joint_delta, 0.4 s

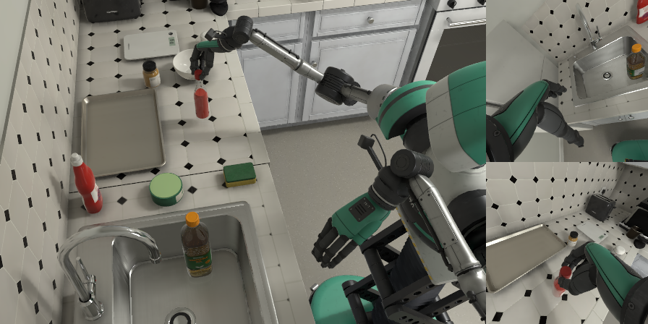R joints 43 58 4 76 38 -81 50, 548 -616 218, 37 21 -90, 49 -87 0, 20, tips 15 29 125, 21 63 126, 4 65 125, -12 57 122, -28 60 110. L joints 133 49 -84 129 -84 105 -86, 342 120 337, 0 0 -100, -96 -29 1, 96, tips 15 12 123, 21 -106 124, 4 -106 125, -13 -107 122, -28 -104 102. Torso joints 308. Camera 628 577 1170, -12 -64 -76, -98 19 -1

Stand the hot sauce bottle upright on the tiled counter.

R515499496414487557468485t502515496i499489497m500496499r500501500l500500500 L500501500501500500500500
